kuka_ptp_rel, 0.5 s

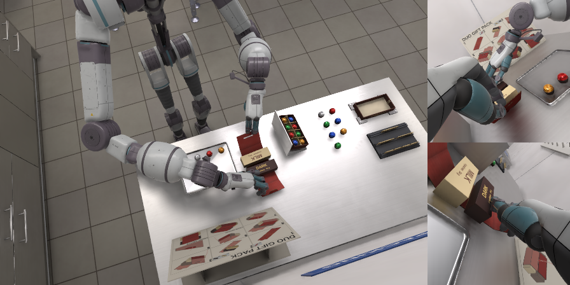R joints 55 28 -57 85 62 -43 -37, 772 8 11, 37 7 -93, 30 94 19, 0, tips 80 119 98, 33 100 129, 7 105 137. L joints 10 25 -9 131 32 -68 3, 550 138 97, 27 -20 -94, -85 40 -33, 0, tips 22 -49 153, 30 -65 155, 6 -64 154. Torso joints 564. Camera 1008 -185 1218, -38 13 -91, 45 89 -6

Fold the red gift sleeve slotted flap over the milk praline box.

R: SET_thumb({thumb_x 1.5, thumb_y -1.4, thumb_z -0.6})
L: PTP_REL {A1 10.62, A2 -0.51, A3 -3.95, A4 -6.94, A5 1.37, A6 -9.39, A7 1.64}
L: GRIP(0.3)
L: SET_thumb({thumb_x 0.8, thumb_y -4.4, thumb_z -2.1})
L: SET_index({index_x 0.2, index_y 2.7, index_z -1.1})
L: SET_middle({middle_x 0.0, middle_y 2.4, middle_z -0.2})
